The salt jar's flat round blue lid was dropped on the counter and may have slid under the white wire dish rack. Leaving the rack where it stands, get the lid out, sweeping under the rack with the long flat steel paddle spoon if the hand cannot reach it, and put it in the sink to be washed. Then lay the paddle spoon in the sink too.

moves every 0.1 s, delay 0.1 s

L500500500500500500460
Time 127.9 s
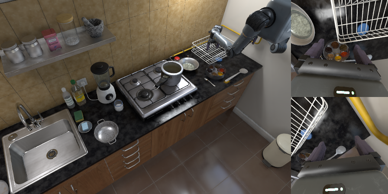C549 R761784678500600500600500498094e774734590 L664784659503600505597496523094e674730572

R493499502500498500500 L501502499501502499460
R482497504500494500500 L502505498504505498460
R469496508501490501500 L502509496507508497500
R457495510501487502500 L504512494509511496465
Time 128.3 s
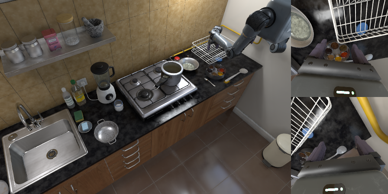C549 R753783680499600501600501506094e773735593 L665786658506599510598492516065e673731569

R451493511502485502500 L505511493510512495500
R450492512503485502500 L505510493510512495500
R451492512503485503500 L505507494511512496500
R450492512504484505500 L505504494512513496500
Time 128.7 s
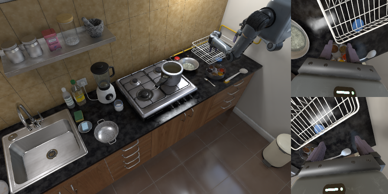C549 R731779685495600504596503529094e770736602 L667790656515596524599485496044e670734560

R450492512505485506500 L505500493512513496500
R451491512507486507500 L506496493512512497500
R454490512508486508500 L505492493512511498500e498503479
R456491511508487509500 L505488493512511498500e500502481
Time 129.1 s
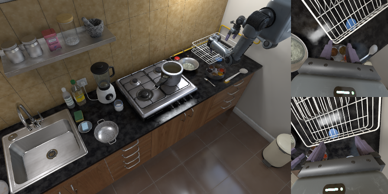C549 R710775690484598511586508550094e765735610 L669789653525590537595484474044e667735551

R457491511509488509500 L505484493513511498500e494501481
R459490511510489509500 L504481493513511499500e485499479
R461490510511489509500 L505477493513511499500e484499479
R463490510511490510500e512499522 L506474493514511499500e486498480
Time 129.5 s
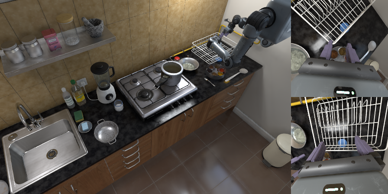C549 R691771694469593521574510566094e765735617 L671780649533581549589490456044e662735542

R464490510512491510500e518498529 L505475494513510499500e483497480
R465490510512491510500e519497529 L504476495511508500500e484496483
R466489509512491510500 L503481495509506500500
R467489509512492510500 L503487497506504499500
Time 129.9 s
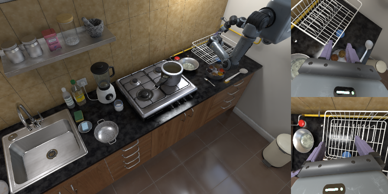C549 R676767699452582531563507577094e772733629 L673770647540571558583499444044e657734534

R469490508512493509500e514492528 L501493499503502499500
R472491508511494508500e512492526 L500497500501501500500
R480493506509495506500e507494518
R487495503506497504500e504495512
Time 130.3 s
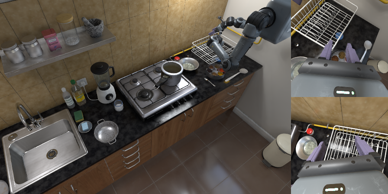C549 R664763702441571538555501584094e776730640 L674768646541570559582500442044e656734534

R493497502503498503500e503497507
Re502499503
hold
hold
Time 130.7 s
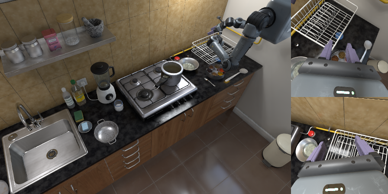C549 R662762702438568539553500585094e776729642 L674768646541570559582500442044e656734534

B499501499
B490504490
B476510475
R501502497 B463517462
B458520457
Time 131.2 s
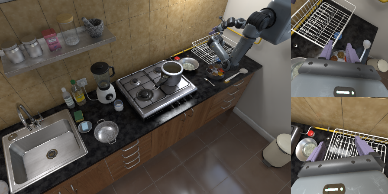C549 R670762699440568542557500582094e783729628 L679768642544570556579500438044e656734529

B461518459
B471513469
B485506484
B493500490
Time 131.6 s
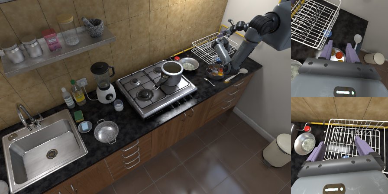C549 R687763687445568548566500575094e790729609 L690768630550570551572500430044e654734522

B488496480
B476493462
B465491447
B459490438
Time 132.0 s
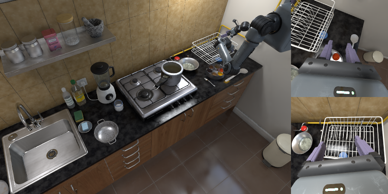C549 R704762685449568552572500569094e803729595 L702768628554570547565500424044e659734523

B458490437
B462491443
L499500500 B470492455
B481495470
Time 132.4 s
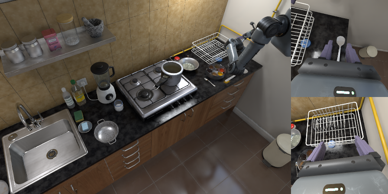C549 R741763673460568561583500555094e821729568 L729768617562570536551500414044e666734522

B492498487
hold
hold
hold
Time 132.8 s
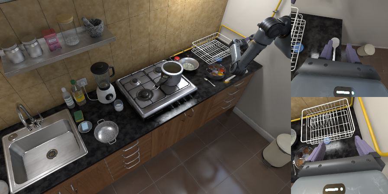C549 R748762670462568562585500552094e823729565 L733768615563570534547500412044e667734522

hold
hold
hold
R500503500 L500503500
R500508500e500508500 L500508500e500508500
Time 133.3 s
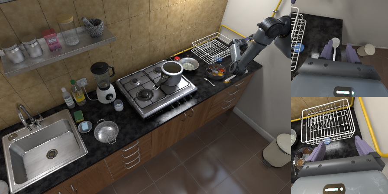C549 R747763670462568562585500552094e823729565 L733769615563570534548500412044e667734522

R500514500e500516500 L500514500e500516500
R500519500e500520500 L500518500e500520500
R500522500e500520500 L500522500e500520499
R500525500e501520500 L500526500e500520498
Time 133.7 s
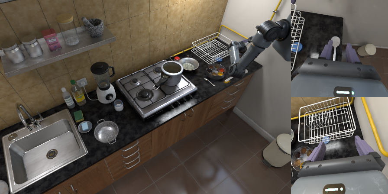C549 R747770670462568562585500552094e823735565 L733775615563570534548500412044e667739522

R500523499e501520500 L500523499e500520499
R500520500e500520500 L500520500e500520500
R500520500e500520500 L500520500e500520500
R500521500e500520500 L500521500e500520500
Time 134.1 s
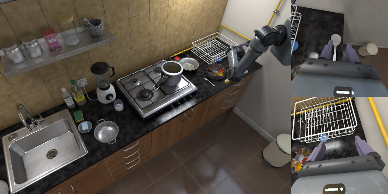C549 R747781670462568562585500552094e823746565 L733787615563570534548500412044e667751521

R500519500e500520500 L500519500e500520500
R500519500e500520500 L500519500e500520500
R500520500e500520500 L500520500e500520500
R500521500e500520500 L500521499e500520500
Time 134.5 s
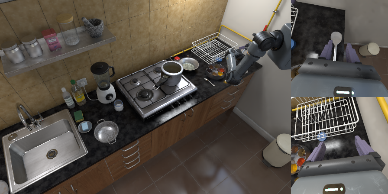C549 R747790670462568562585500552094e823755565 L733795615563570534548500412044e667760521

R500521500e500520500 L500520500e500520500
R500519500e500520500 L500520500e500520500
R500518500e500520500 L500519500e500520500
R500519500e500520500 L500519500e500520500
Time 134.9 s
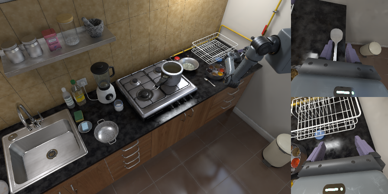C549 R747799670462568562585500552094e823764565 L733804615563570534547500412044e667768521

R500520500e500520500 L500519500e500520501
R500520500e500520500 L500520500e500520500
R500518500e500520500 L500519500e500520501
R500515500e499520500 L500515500e500520502
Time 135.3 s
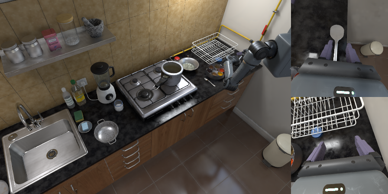C549 R747807670462568562585500552094e823773565 L733813615563570534547500412044e667777521

R500509500e499515500 L500509500e500515502
R500504500 Le500506501
hold
hold
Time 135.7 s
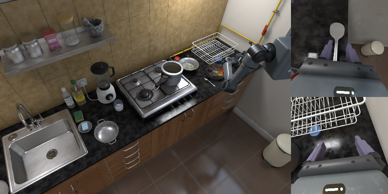C549 R747810670462568562585500552094e823777565 L733815615563570534547500412044e667781522

L500501500
hold
L501502501
L502508502500499500500
L503515504500497500500
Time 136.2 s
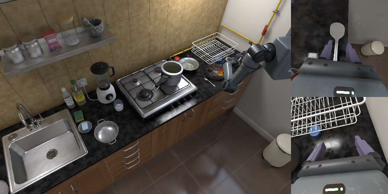C549 R747810670462568562585500552094e823776565 L733817616563570534548500412044e668781522

R500500500 L505524506500496500500e498500496
L506529507500495500500e490498500
L503527507501496500500e487497502
L501522504501498500500e487497503
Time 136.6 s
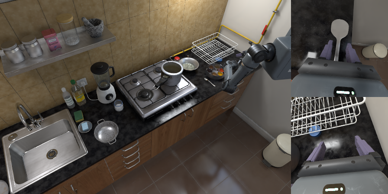C549 R747810670462568562585500552094e823777565 L736828619561570538553500415044e665781522

L500516501e490497504
L500511500500499500500e493497503
L500506500
hold
